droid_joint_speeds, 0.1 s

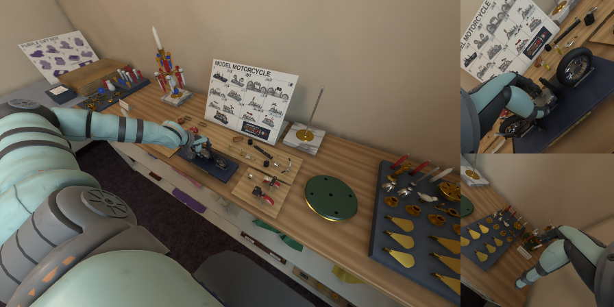R joints -18 90 56 114 123 -101 52, 377 -455 1149, 0 0 -100, 100 0 0, 81, tips 13 -10 103, 18 89 104, 3 90 105. L joints 28 96 -53 116 50 -34 68, 425 410 841, 1 0 -100, -100 6 -1, 23, tips 13 -22 104, 19 -58 105, 5 -57 105. Torso joints 244. Base. Head 33 44. Camera 124 44 1365, 51 39 -77, 54 -84 -7

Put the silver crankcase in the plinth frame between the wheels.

[0.00, 0.00, 0.00, 0.00, 0.00, 0.00, 0.00, 0.00, 0.000, 0.000, 0.000, 0.000, 0.000, 0.000, 0.000, 0.000, 0.000, -0.02, -0.01, 0.00, -0.01, -0.03, 0.01, 0.01, 0.89, 0.000, 0.000, 0.000, 0.000, 0.000, 0.000, 0.000, 0.000, 0.000, 0.000, 0.000, 0.000, 0.00, 0.00, 0.00]
